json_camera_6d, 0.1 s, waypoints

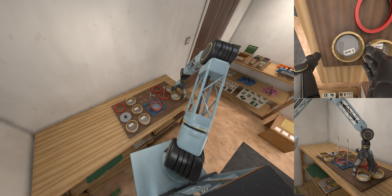R 364 -53 1126, 0 67 74, -47 -66 59, 136, tips 0 -81 176, 30 78 178, 0 78 178, -30 78 178. Head -17 48. Camera 884, 0 -67 -74
{"arm": {"position": [0.364, -0.053, 1.126], "rotation": [-0.885, 0.345, -0.313, -0.466, -0.655, 0.595], "gripper": 0.136, "thumb": [0.000, -0.081, 0.176], "index": [0.030, 0.078, 0.178], "middle": [0.000, 0.078, 0.178], "ring": [-0.030, 0.078, 0.178]}, "head": [-0.297, 0.838]}

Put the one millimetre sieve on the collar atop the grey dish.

{"arm": {"position": [0.360, -0.053, 1.126], "rotation": [-0.983, 0.139, -0.123, -0.186, -0.727, 0.661], "gripper": 0.136, "thumb": [0.000, -0.081, 0.175], "index": [0.030, 0.078, 0.178], "middle": [0.000, 0.079, 0.178], "ring": [-0.030, 0.078, 0.178]}, "head": [-0.304, 0.841]}
